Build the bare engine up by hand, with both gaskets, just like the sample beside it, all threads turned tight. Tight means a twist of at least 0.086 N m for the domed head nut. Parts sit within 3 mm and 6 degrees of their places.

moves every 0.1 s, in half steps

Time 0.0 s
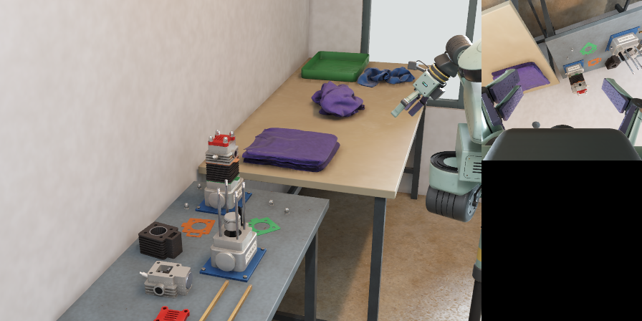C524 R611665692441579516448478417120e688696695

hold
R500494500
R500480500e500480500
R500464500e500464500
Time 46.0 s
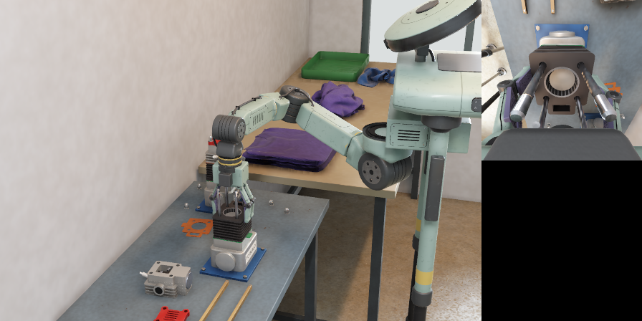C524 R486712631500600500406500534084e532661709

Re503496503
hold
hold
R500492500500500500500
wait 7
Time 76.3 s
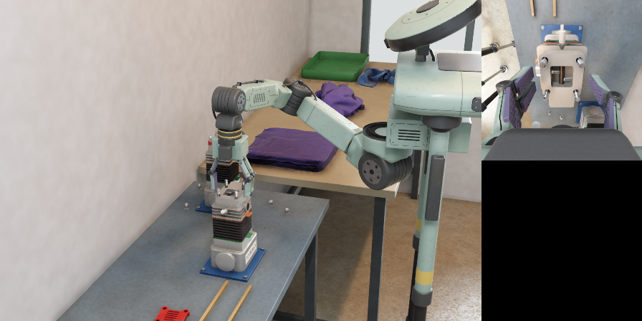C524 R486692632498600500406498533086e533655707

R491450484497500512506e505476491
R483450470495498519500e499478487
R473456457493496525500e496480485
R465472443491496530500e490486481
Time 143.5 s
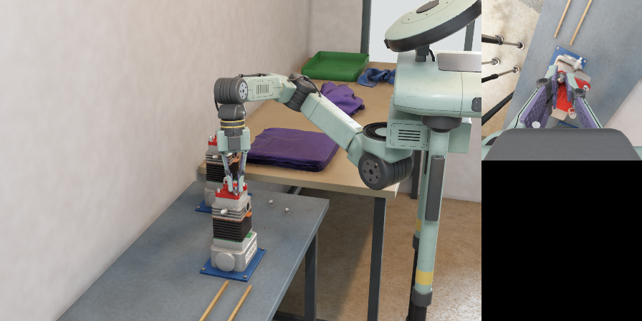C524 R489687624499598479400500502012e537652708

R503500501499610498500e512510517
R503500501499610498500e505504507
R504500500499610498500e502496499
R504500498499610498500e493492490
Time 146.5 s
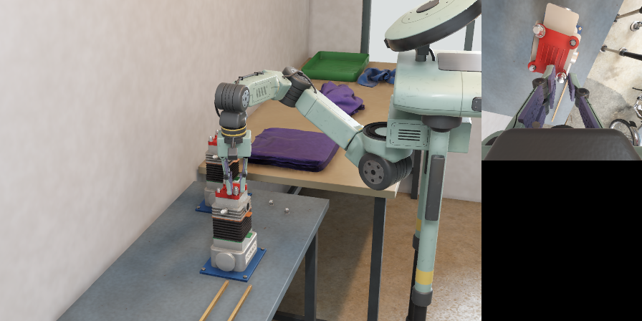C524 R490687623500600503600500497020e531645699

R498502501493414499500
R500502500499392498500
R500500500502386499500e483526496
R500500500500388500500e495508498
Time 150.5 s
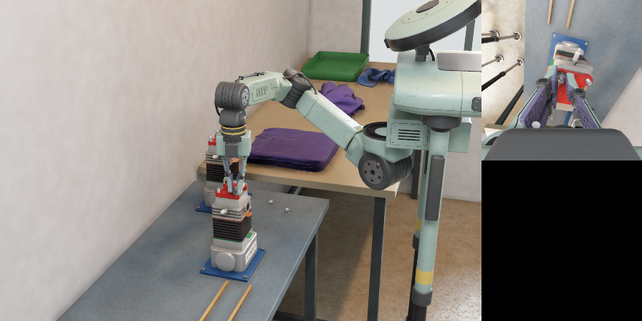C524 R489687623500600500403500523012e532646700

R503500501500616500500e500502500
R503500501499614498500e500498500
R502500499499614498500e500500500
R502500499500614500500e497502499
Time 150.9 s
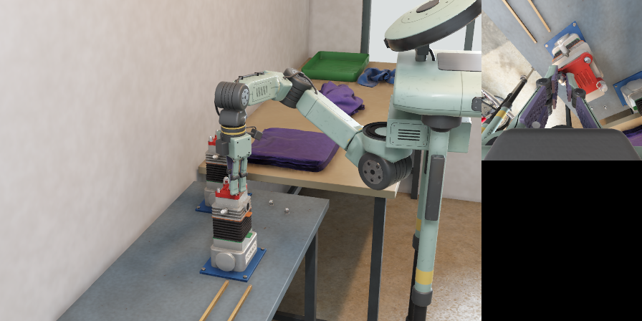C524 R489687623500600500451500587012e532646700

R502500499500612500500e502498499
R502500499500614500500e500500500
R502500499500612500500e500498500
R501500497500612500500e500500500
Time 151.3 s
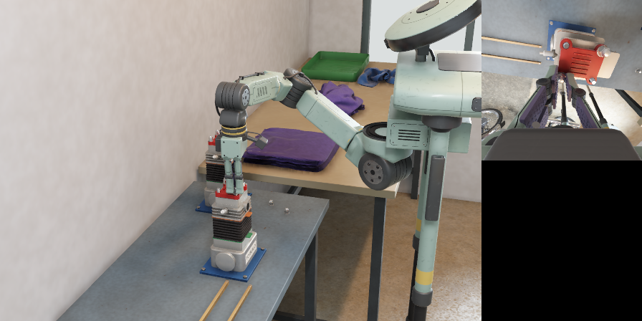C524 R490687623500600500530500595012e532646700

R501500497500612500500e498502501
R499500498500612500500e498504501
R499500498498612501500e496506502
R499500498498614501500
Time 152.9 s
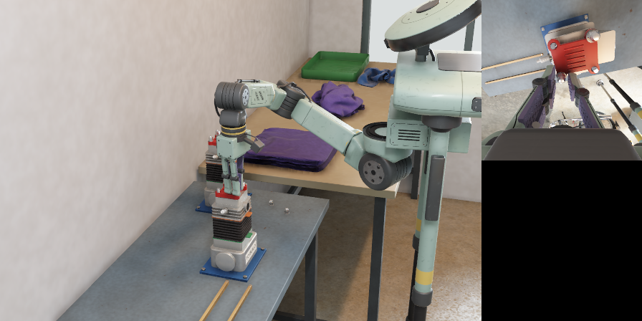C524 R490687623500600500547500588020e527654700

R500498500500388500500e499500498
R500500500500386500500e497502499
R500500500500388500500e500496500
R500500500500388500500e497504499
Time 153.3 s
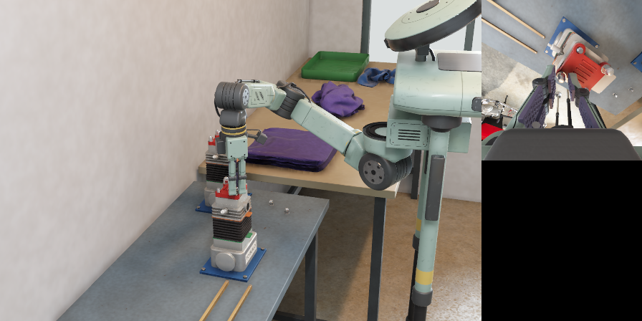C524 R490687623500600500468500595020e527655700

R500500500500386500500e499502498
R499500498500388500500e502496499
R500500500500386500500e500498500
R500500500500388500500e503494501
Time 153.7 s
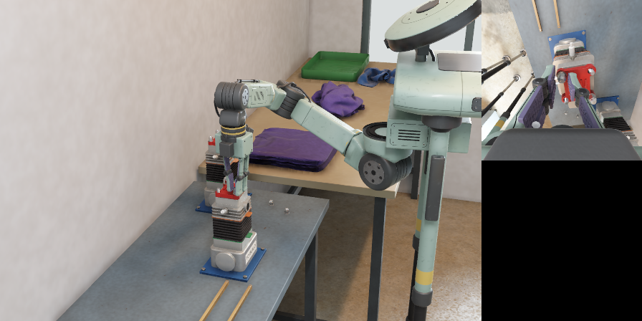C524 R490687623500600500409500541020e527655700

R500500500500388500500e498504501
R500500500500388500500e500500500
R500500500500386500500e500502500
R500500500500386500500e503498501
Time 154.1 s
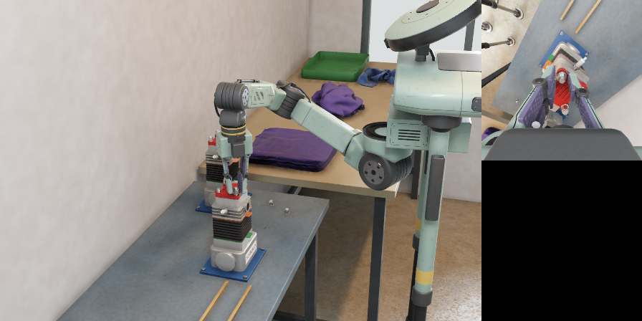C524 R490687623500600500408500462020e527655700

R500500500500386500500e503496501
R500500500500388500500e500500500
R500500500500388500500e498504501
R500500500500388500500e498506501
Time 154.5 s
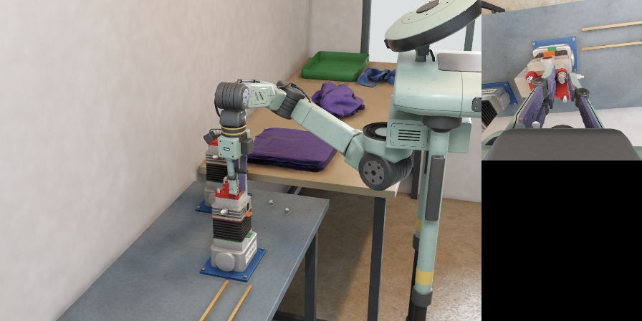C524 R490687623500600500465500406020e527655700

R500500500500386500500e503494501
R502500499500388500500e498504501
R500500500500396500488e503496501
R500502500499434498500e504492500
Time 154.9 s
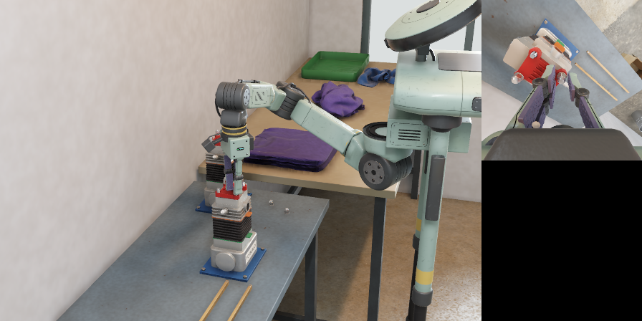C524 R490687623500600500543500410020e527655700

R500500500499486498500
R500498500500544500500e513478501
R498498501501588502500e525460502
R498498501501610502500
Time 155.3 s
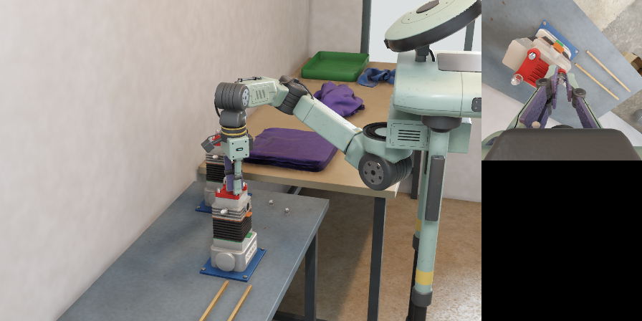C524 R490687623500600500523500403012e530650700

R499500503500612500500e515474500
R499500503500612500500e509486501
R499500503500614500500e502496499
R501500502502616499500e500502500
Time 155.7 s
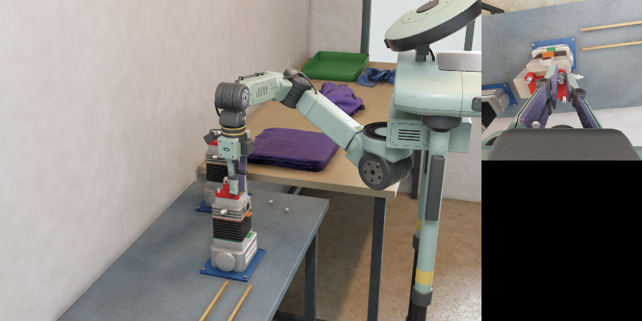C524 R490687623500600500446500416012e532646700

R501500502502616499500e502496499
R501500502502614499500e500500500
R501500502500616500500e503498501
R501500502500612500500e500500500
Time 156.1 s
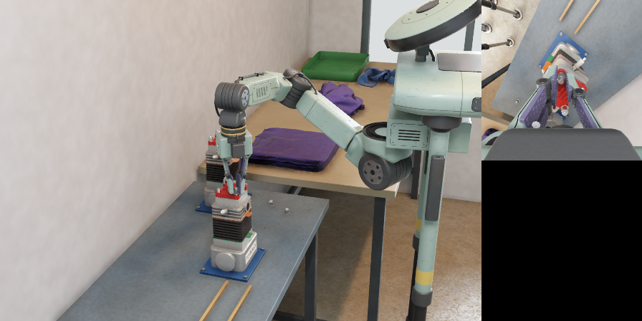C524 R489687623500600500402500482012e532646700

R503500501500616500500e498502501
R503500501502612499500e498504501
R503500501500614500500e497504499
R503500501500612500500e496506502
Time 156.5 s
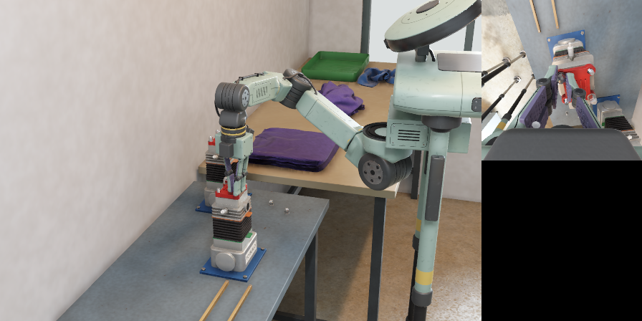C524 R489687623499600500420499560012e532646700

R503500501499612498500e500498500
R503500501499614498500e497502499
R502500499500614500500e500500500
R502500499500614500500e500500500
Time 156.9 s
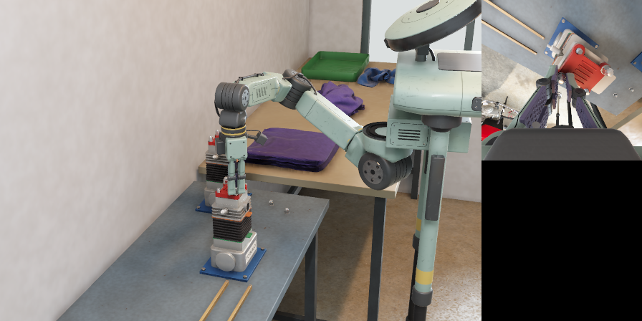C524 R489687623500600500489500599012e532647700

R502500499500614500500e500502500
R502500499500612500500e502498499
R502500499500612500500e498504501
R501500497500614500500e500500500
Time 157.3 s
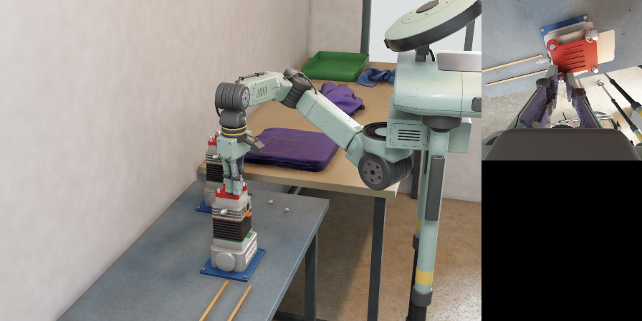C524 R490688623500600501565500576012e532646700

R499500498500614500500e500500500
R499500498498614501500
R499500498498604501500
R499500498500568500500
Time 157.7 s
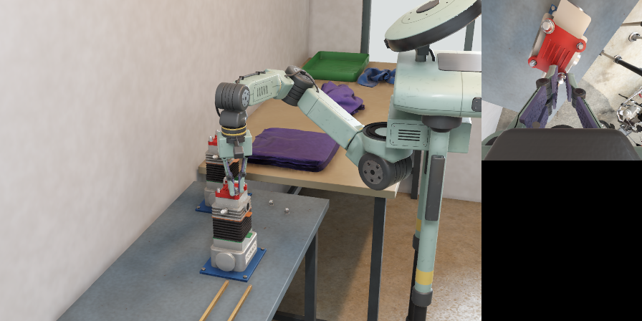C524 R490688623500600500600500506012e534643700

hold
R498500501500504500490
hold
hold
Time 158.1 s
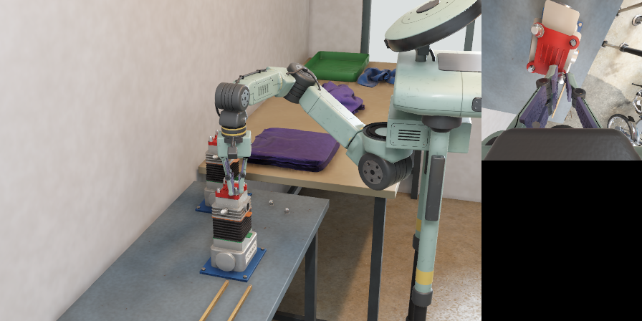C524 R490688623500600500600500495012e535642700

hold
R500500500500454500510
R500500500500408500508e476540504
R498500501500386500500
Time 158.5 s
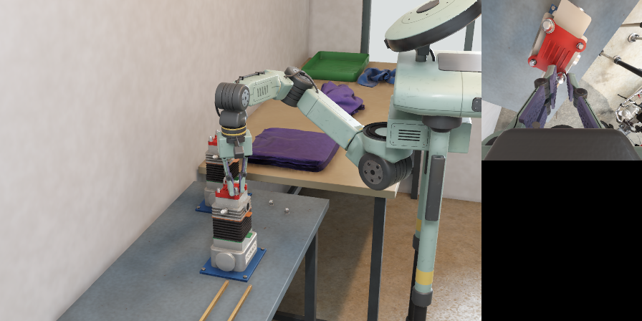C524 R490688623500600500597500526019e532646700

R500500500500386500500
R500500500500388500500e473546498
R500500500500388500500e487522499
R500500500500386500500e493510499
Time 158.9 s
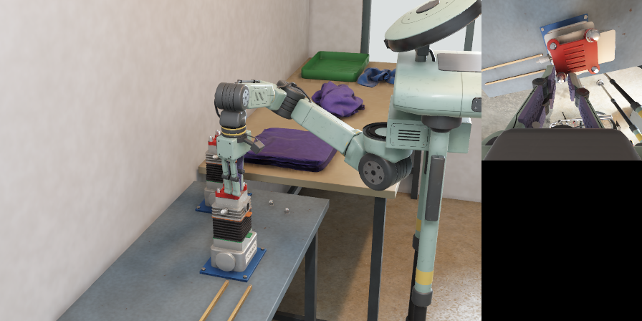C524 R490688623500600500547500588020e527655700

R500500500500386500500e502496499
R500500500500386500500e497504499
R500500500500388500500e500500500
R499500498500388500500e499500498
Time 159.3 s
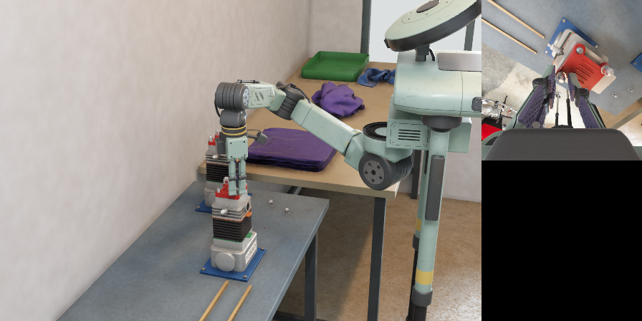C524 R490687623500600500468500595020e527655700

R500500500500388500500e502496499
R500500500500388500500e503494501
R500500500500388500500e500500500
R500500500500388500500e500502500
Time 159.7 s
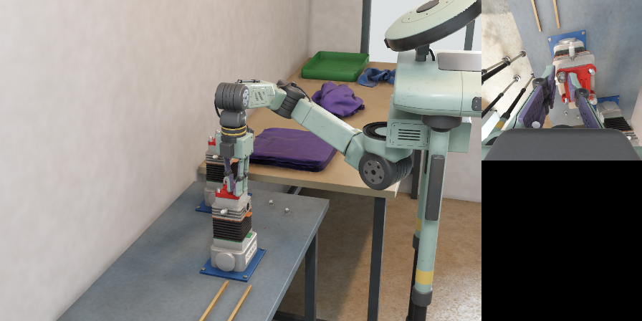C524 R490687623500600500409500541020e527655700

R500500500500386500500e497504499
R500500500500386500500e503494501
R500500500500388500500e497504499
R500500500500388500500e500500500
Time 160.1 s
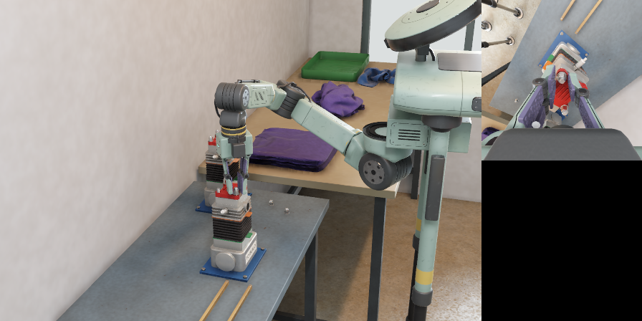C524 R490687623500600500408500461020e527655700

R500500500500388500500e500502500
R500500500500388500500e502496499
R500500500500388500500e503496501
R500500500500388500500e500500500
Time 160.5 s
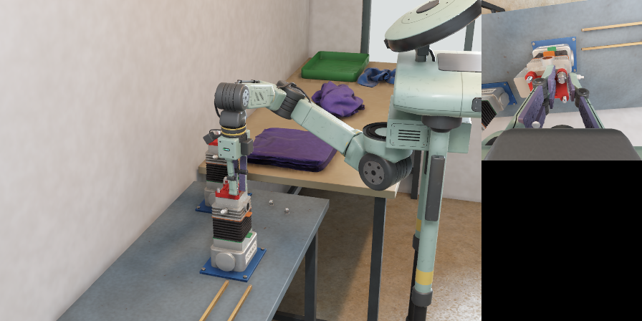C524 R490687623500600500465500406020e527655700

R500500500500388500500e498504501
R500500500500388500500e496508500
R500500500500396500488e497504499
R502500499500432500500
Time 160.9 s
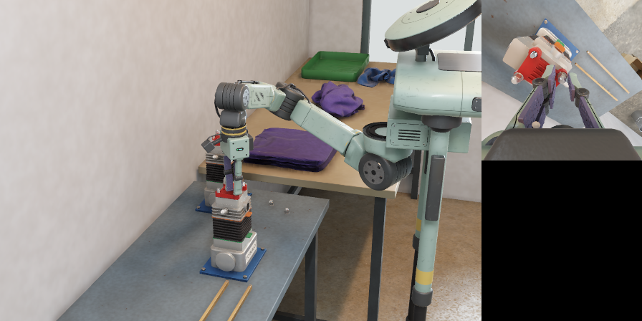C524 R490687623500600500543500410019e526656700

R500500500500486500500e503494501
R498500501500544500500
R498500501500588500500e523460503
R499500503500610500500e531450502
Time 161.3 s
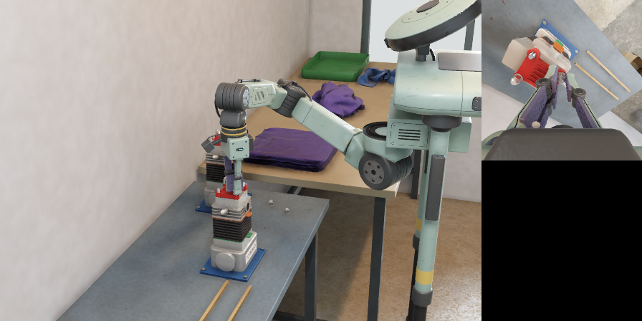C524 R490687623500600500523500403012e528652700

R499500503500614500500
R499500503502616499500e513478499
R501500502502614499500e502496499
R501500502502614499500e502496499
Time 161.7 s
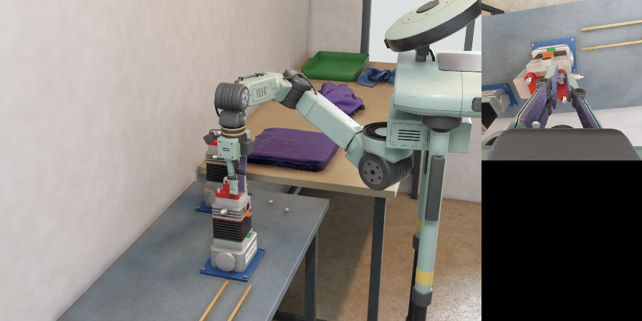C524 R490688623500600500445500416012e532647700

R501500502500614500500e500500500
R501500502500614500500e501498502
R501500502502614499500e500500500
R503500501502614499500e500502500
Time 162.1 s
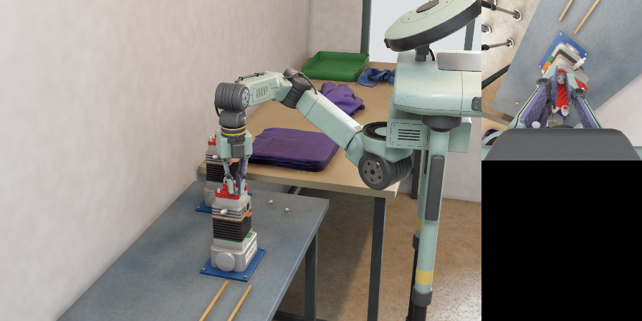C524 R489688623500600500401500483012e532646700

R503500501500612500500e502498499
R503500501500614500500e499502503
R503500501500616500500e500498500
R503500501499614498500e500500500
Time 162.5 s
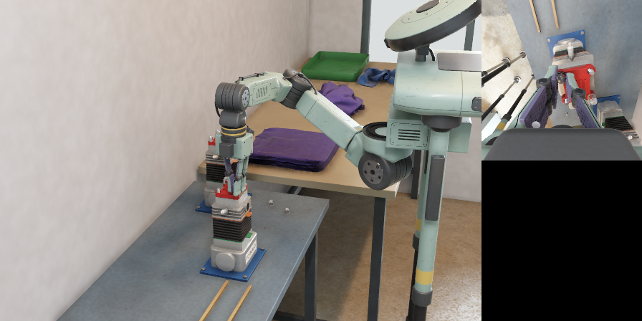C524 R489688623499600500420499560012e532646700

R502500499499612498500e500502500
R502500499500612500500e502498499
R502500499500612500500e498502501
R502500499500612500500e500498500
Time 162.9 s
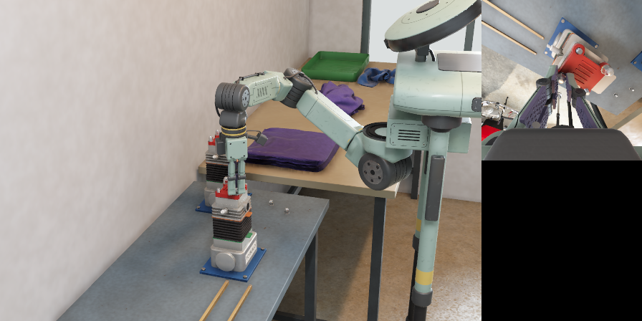C524 R490688623500600500490500599012e532646700

R502500499500612500500e500500500
R501500497500614500500e494510501
R501500497500612500500e496506500
R499500498498612501500e500502500
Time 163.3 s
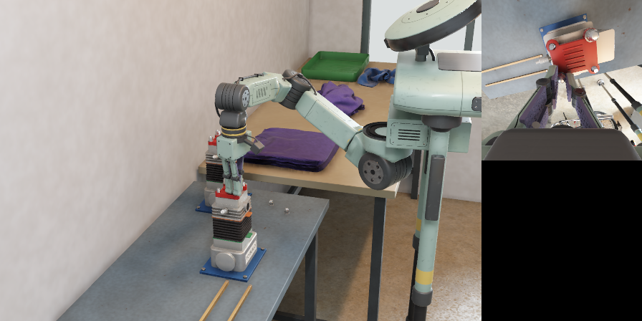C524 R490688623500600501565499576012e532647700

R499500498498612501500e506492499
R499500498500612500500e504494500
R499500498500604500500
R500500500500568500500
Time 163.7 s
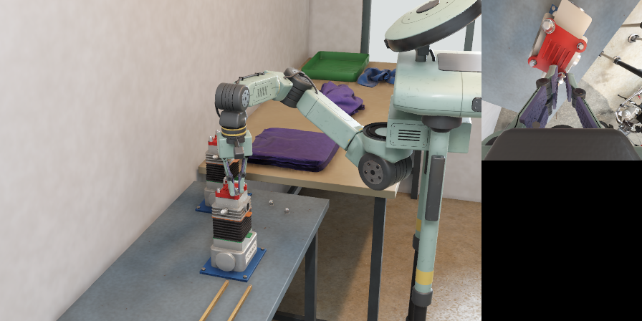C524 R490688623500600500600500507012e533645700

R498500501500528500500
hold
hold
R500500500500454500510
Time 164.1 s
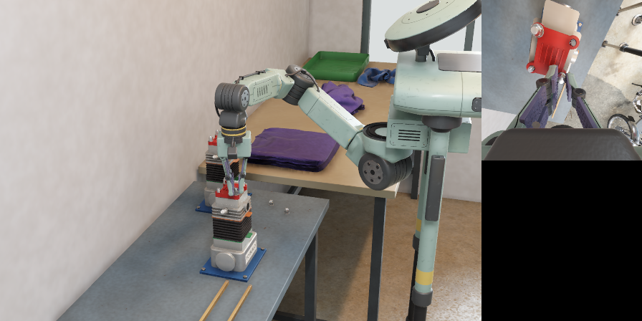C524 R490688623501600500600499495012e534643700

R500500500500408500508
R500500500498386501500
R498500501498388501500e474546500
R499500498500386500500e479534496
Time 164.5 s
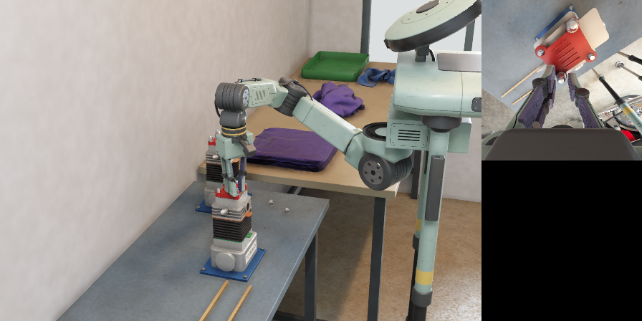C524 R490688623500600499579500562020e528653701

R499502498502386499500e490512498
R500502500501386502500e500500500
R500500500500388500500e503498501
R500498500500386500500e504494500
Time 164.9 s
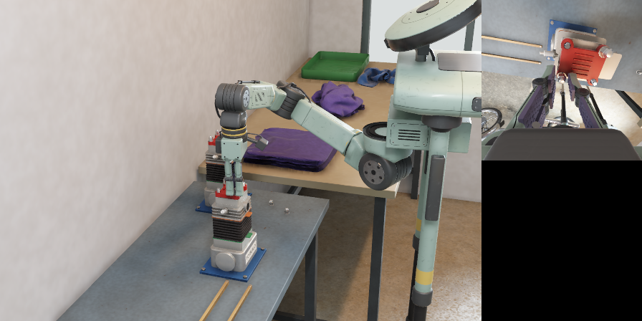C524 R490688623500600500509500600020e527655700

R500500500500386500500e497502499
R500500500500388500500e500500500
R500500500500386500500e500500500
R500500500500386500500e502496499
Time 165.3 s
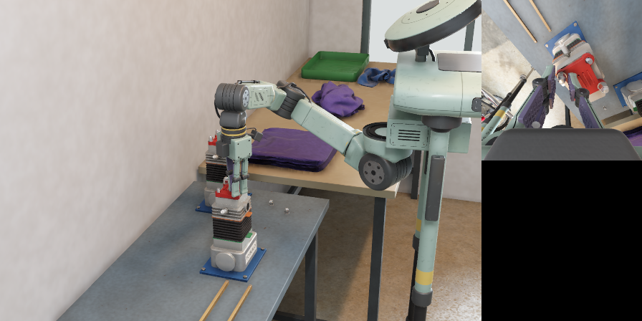C524 R490688623500600500433500574020e527655700

R500500500500386500500e497504499
R500500500500388500500e497502499
R500500500500390500500e502496499
R500500500500388500500e500498500
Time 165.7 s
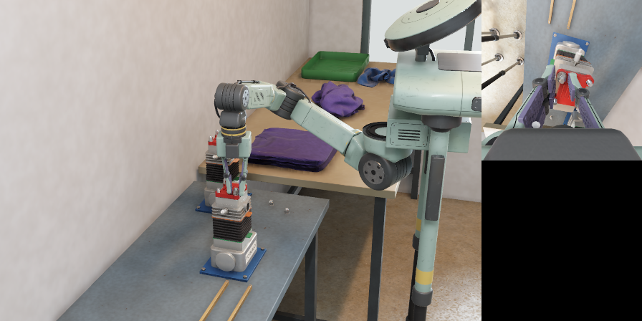C524 R490688623500600500400500501020e527655700

R500500500500386500500e503496501
R500500500500388500500e497504499
R500500500500388500500e500500500
R500500500500386500500e500502500
